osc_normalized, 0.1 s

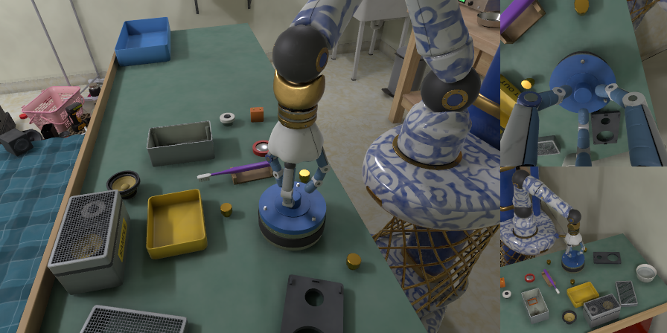R 475 85 985, 0 2 -100, -36 93 1, 42, tips 0 -29 146, 25 15 147, -25 14 147. Base. Camera 684 469 1413, -24 -72 -65, -94 35 -4

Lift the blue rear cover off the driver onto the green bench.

[0.002, 0.000, -0.047, 0.000, 0.000, 0.000, 0.41, 0.000, 0.000, 0.000, 0.000, 0.000, 0.000, 0.000, 0.000, 0.000, 0.000, 0.000, 0.000]
